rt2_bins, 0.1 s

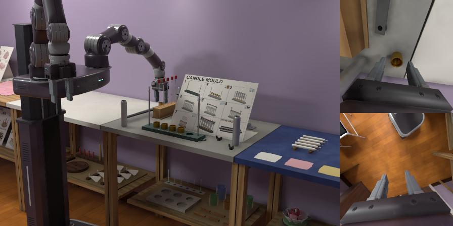R 299 -387 315, 0 0 -100, 42 91 0, 47. L 138 746 49, 2 13 -99, -99 17 0, 57. Base. Camera 1227 -1514 649, -40 88 -26, 91 42 1

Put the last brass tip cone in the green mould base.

0 128 128 128 128 128 128 128 128 128 124 128 128 128 99 128 128 128
